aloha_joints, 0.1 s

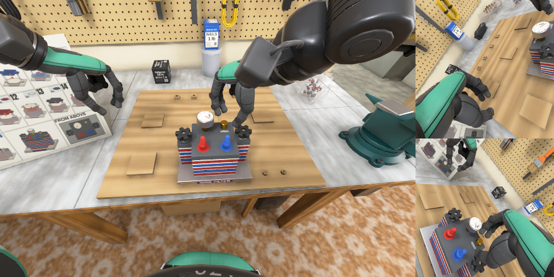R joints 113 53 -87 135 -99 64 -132, 370 -24 183, 7 6 -100, 75 65 10, 29, tips 15 24 124, 24 68 126, 6 68 125, -10 41 62, -22 39 57. L joints 129 88 -105 130 94 -69 16, 402 250 172, 0 0 -100, -88 48 0, 20, tips 15 -29 124, 23 -64 125, 6 -64 125, -10 -40 66, -22 -40 59. Torso joints 291. Base. Head 3 44. Camera 115 4 394, 66 4 -75, 5 -100 0
[2.258, 1.529, -1.833, 2.265, 1.647, -1.197, 0.278, 0.21, 0.015, -0.029, 0.124, 0.023, -0.064, 0.125, 0.006, -0.064, 0.125, -0.010, -0.040, 0.066, -0.022, -0.040, 0.059, 1.978, 0.919, -1.512, 2.352, -1.734, 1.121, -2.299, 0.31, 0.015, 0.024, 0.124, 0.024, 0.068, 0.126, 0.006, 0.068, 0.125, -0.010, 0.041, 0.062, -0.022, 0.039, 0.057, 0.291, 0.000, 0.000, 0.000, 0.054, 0.766]

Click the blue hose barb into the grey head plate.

[2.260, 1.529, -1.832, 2.267, 1.647, -1.198, 0.280, 0.21, 0.015, -0.029, 0.124, 0.023, -0.065, 0.126, 0.006, -0.065, 0.125, -0.010, -0.040, 0.066, -0.021, -0.039, 0.059, 2.018, 0.803, -1.581, 2.278, -1.818, 1.238, -2.045, 0.30, 0.015, 0.025, 0.125, 0.024, 0.069, 0.126, 0.006, 0.069, 0.125, -0.010, 0.041, 0.064, -0.022, 0.039, 0.057, 0.291, 0.000, 0.000, 0.000, 0.053, 0.764]
